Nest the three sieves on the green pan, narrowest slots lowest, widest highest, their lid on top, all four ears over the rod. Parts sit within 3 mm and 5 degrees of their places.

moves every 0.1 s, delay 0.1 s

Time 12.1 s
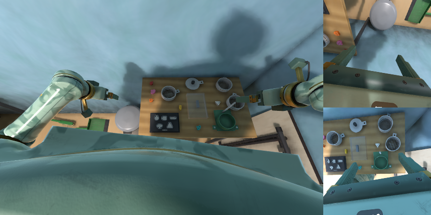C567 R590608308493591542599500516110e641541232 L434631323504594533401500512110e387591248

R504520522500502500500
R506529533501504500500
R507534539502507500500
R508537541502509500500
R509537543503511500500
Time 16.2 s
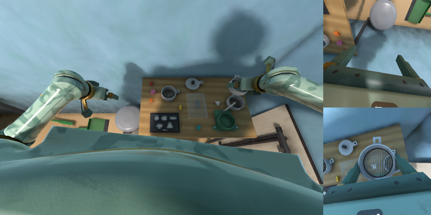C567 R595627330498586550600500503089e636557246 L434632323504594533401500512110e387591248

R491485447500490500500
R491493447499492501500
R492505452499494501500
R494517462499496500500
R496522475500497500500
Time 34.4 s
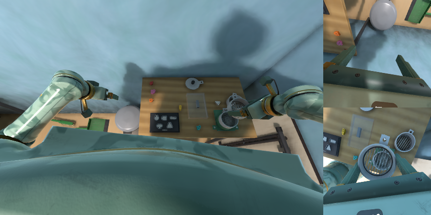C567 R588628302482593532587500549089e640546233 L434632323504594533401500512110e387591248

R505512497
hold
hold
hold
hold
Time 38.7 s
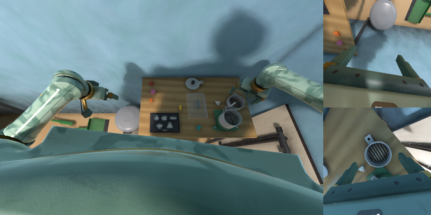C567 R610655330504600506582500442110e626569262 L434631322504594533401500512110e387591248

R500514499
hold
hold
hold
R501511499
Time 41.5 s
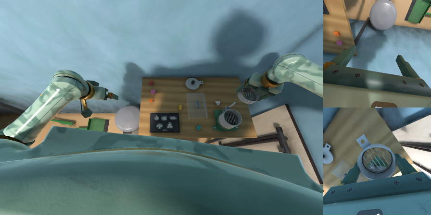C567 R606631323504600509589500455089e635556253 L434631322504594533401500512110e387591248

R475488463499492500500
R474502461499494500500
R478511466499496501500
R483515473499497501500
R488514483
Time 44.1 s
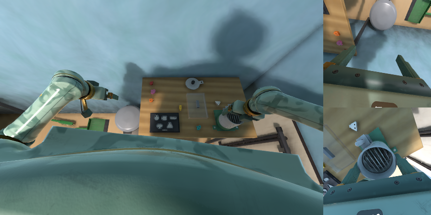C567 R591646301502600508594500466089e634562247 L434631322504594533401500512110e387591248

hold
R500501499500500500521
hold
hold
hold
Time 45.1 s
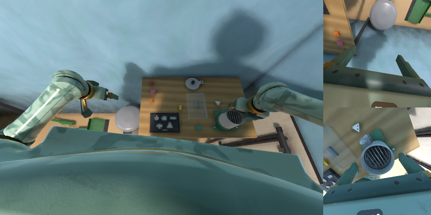C567 R590636302503600509594501465110e636558246 L434631322504594533401500512110e387591248

R480469532506507497500
R473484544508509496500
R471499548509511495500
R471507549511512494500
R472514548512513493500
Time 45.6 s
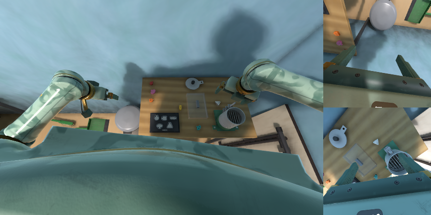C567 R577629324513597522586500450110e626565266 L434632322504594533401500512110e387591248

R473517547513514492500
R473520546512514491500
R474522544511514491500
R474524543510512492500
R475525541509510492500
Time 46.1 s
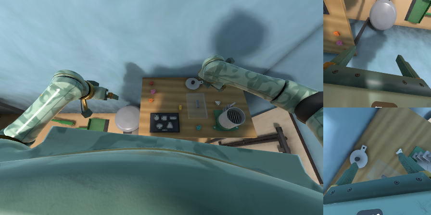C567 R563641348534588534571499429110e600577285 L434632322504594533401500512110e388591248

R475528540507509493500
R476530537506507495500
R482527528
R488522517502500499500
R495512508
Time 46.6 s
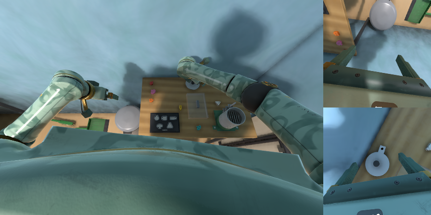C567 R553655365545582536563499422110e571581294 L434632322504594533401500512110e388591248

hold
R501501500
hold
R500502500500500500460
R500511499500500500460
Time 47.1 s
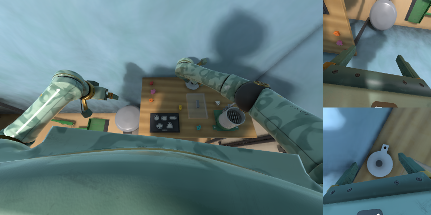C567 R552656366545582536563500423102e569581294 L434632322504594533401500512110e387591248

R500521498500500500460
R500522498501499500483
R499517499
R499509499500500500500
R500502500
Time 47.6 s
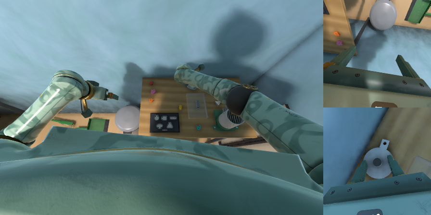C567 R552665365545582537564500423055e562584292 L434632322504594533401500512110e387591248

hold
hold
R500500500500500500460
R500500500500500500460
R500499500500500500460
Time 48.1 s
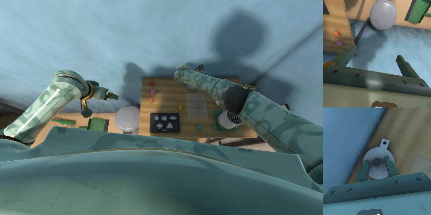C567 R552665365545582536563500423025e562584292 L434632322504594533401500512110e387591248

hold
R500497500
R500486499
R502472497500499500500
R507463489500495500500e550493499
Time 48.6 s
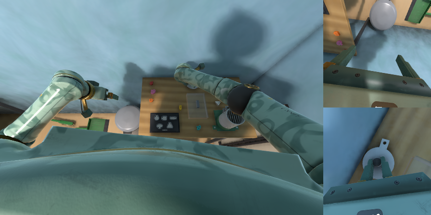C567 R552659365544582537564500423021e569583293 L435632322504594533401500512110e388591248

R513459481500490500500e561491493
R519460473500485500500e567489485
R522463468500480500500
R523468464499475499500
R524471463499471499500
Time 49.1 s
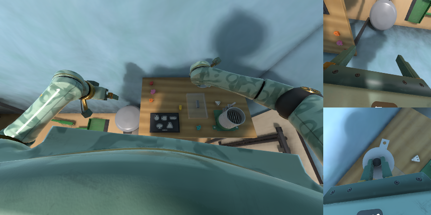C567 R561639351530581550585501447021e603576284 L434632322504594533401500512110e387591248

R524473460500468500500
R524475459500466500500
R524478457500465500500
R524480455500465500500
R524482454500467500500
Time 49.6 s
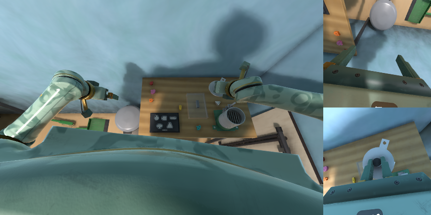C567 R574627329497581559600500505021e633558257 L434632322504594533401500512110e387591248

R525485453499470500500
R526491452500474501500
R527497452500478501500
R524507459500484501500
R519516469500490500500
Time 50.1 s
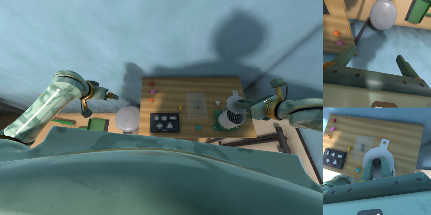C567 R587624305472580552588501547021e640541228 L434632323504594533401500512110e387591248

R512520481500495500500
R506517491
R502510497
hold
hold
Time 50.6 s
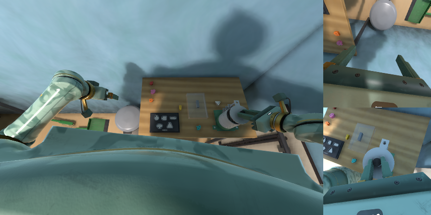C567 R591631300469580551586501550021e640541226 L434632323504594533401500512110e387591248

hold
R499500502
R499501504
R499505504
R499508501
R500510499
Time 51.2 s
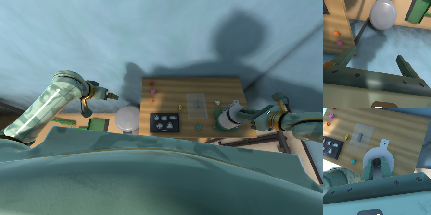C567 R590632301469580551586501550021e640542228 L434632323504594533401500512110e387591248

R500511499
R500510500
R500508500
R500505500
hold
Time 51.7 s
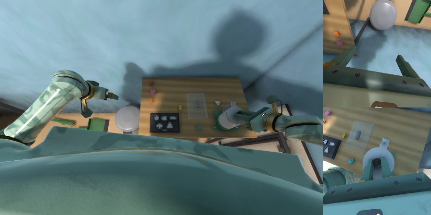C567 R590637301469580551586501550021e640544230 L434632323504594533401500512110e387591248

hold
hold
R500501499500500500524
hold
hold
hold
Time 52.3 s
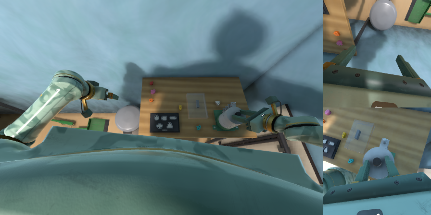C567 R590638301469580551586501550045e640545230 L434632322504594533401500512110e387591248

R500494500
R499485500
R500475499
R502465497
R503461493
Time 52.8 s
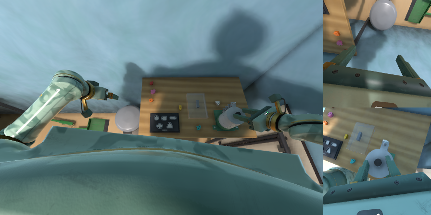C567 R590630301469580551586501550045e640540225 L434632322504594533401500512110e387591248

R505462489
R506468488e495484471
R505477491
R503486495
R502494497
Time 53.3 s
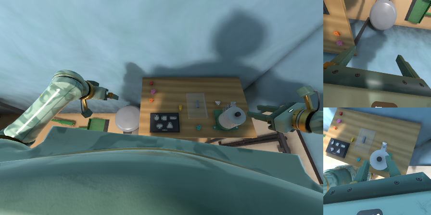C567 R593613296470580551586500550045e638531212 L434632323504594533401500512110e387591248

hold
hold
hold
hold
hold
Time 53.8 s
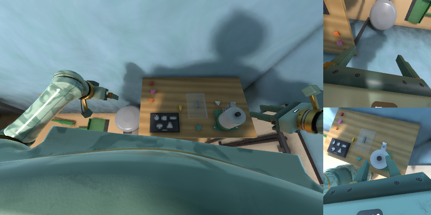C567 R594613296470580551586501550045e638531212 L434632323504594533401500512110e387591248

hold
hold
hold
hold
hold
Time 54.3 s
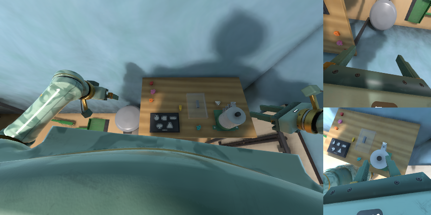C567 R594613296470580551586501550045e638531212 L434632323504594533401500512110e387591248

done
